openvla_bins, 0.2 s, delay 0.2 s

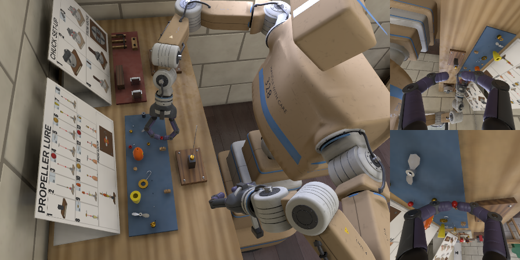R -120 36 1058, -10 87 48, 99 10 3, 8, tips 0 -13 129, 0 11 130. L 83 163 772, -28 7 96, -90 32 -29, 22, tips 0 20 130, 0 -19 130. Base. Camera 944, 8 -54 -84

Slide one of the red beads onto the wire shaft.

140 117 96 127 134 137 8 128 128 128 128 128 128 128 128 128 128 128 128 44 128 128 128 128 128 128 128 128 128
